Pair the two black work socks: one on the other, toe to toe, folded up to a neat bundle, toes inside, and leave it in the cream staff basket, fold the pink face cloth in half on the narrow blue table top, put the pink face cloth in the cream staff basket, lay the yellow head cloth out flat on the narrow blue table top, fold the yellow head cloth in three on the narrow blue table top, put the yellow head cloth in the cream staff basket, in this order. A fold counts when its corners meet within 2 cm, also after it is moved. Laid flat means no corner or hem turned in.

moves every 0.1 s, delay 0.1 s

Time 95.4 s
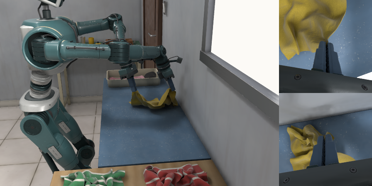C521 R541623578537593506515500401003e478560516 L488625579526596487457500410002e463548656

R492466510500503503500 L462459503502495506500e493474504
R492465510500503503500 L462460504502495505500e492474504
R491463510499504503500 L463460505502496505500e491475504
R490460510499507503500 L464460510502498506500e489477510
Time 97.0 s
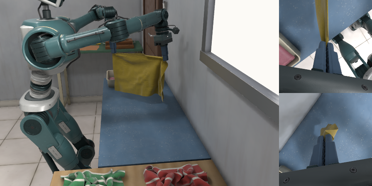C521 R531586580513599492446500416002e476541528 L462586626507599492427500431002e432538698

R503503486502520501500 L528504539504514502500e489509510
R504503485502520501500 L533505537504513502500e496508505
R505503484501519501500 L537504534504513502500
R505504484501519501500 L540505531504513502500
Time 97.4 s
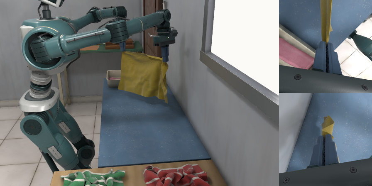C521 R531587577507600493425500433002e476542527 L475587640505600493415500447002e426542703

R505504483501519501500 L542505528504513502500
R504504483501519501500 L544505524505513502500
R504504483501518501500 L546505521505512501500
R504504483501519500500 L547505518505512501500e526499478
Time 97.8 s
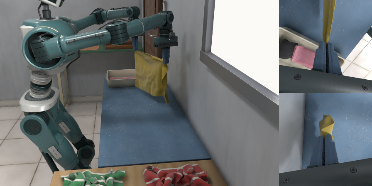C521 R531588574502600495411500454002e477543525 L493588649502600494406500465002e432544699

R504504483502519500500 L548505516505512501500e527497474
R502506482501518500500 L548507513505511501500e529499470
R498511483501516500500 L543512511505511500500e527503471
R487523483500513500500 L523523509505508500500e514508485
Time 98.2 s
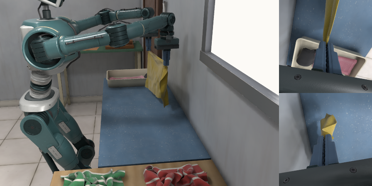C521 R531590570500600500403500478002e477544520 L512590652500600496402499482002e444544689

R475535484500510500500 L500535508505505500500e500514503
R468541485 L480542507504502500500e488517518
R465542487 L468544507e482516524
R463543487 L463544507e478513525
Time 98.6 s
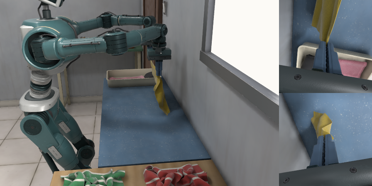C521 R520604567501600502401501488002e476549507 L511604651500600497400500490002e446549688

R462542487 L461542506
R461541486 L460542505
R461541487497501501500 L460542506
R461541487e493512483 L460542506
